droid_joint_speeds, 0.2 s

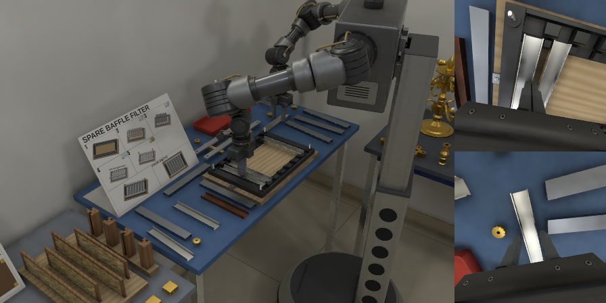R joints 69 43 -112 101 -56 -22 70, 413 -316 879, 0 0 -100, -96 28 0, 38. L joints 73 20 -115 99 -62 -19 -30, 417 159 895, -3 1 -100, -29 -96 0, 1. Torso joints 927. Base. Camera -80 1573 1949, 31 -78 -54, -93 -36 -1

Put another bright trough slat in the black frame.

[-0.08, -0.04, 0.00, -0.10, 0.08, -0.02, -0.07, 0.66, -0.03, -0.03, 0.00, -0.08, 0.03, 0.01, -0.05, 1.00, 0.000, 0.000, 0.000, 0.00]
